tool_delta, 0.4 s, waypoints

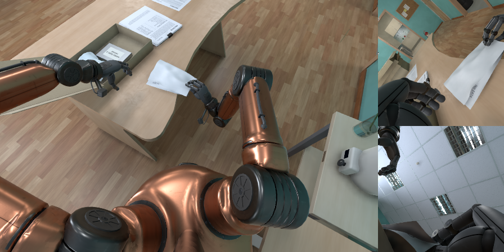R -2 627 513, -75 9 66, -9 -99 4, 0, tips 13 32 105, 18 43 106, 3 40 106, -11 39 102. L -247 517 446, 9 98 15, -54 18 -82, 60, tips 12 -3 104, 18 -76 105, 3 -75 105, -11 -76 102. Camera 1401, 0 90 44, 100 0 0

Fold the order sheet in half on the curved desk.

R501497501501501499540t500480499i500523500m500523499r499526500 L500500500500500500499t500500500i500500500m500499500
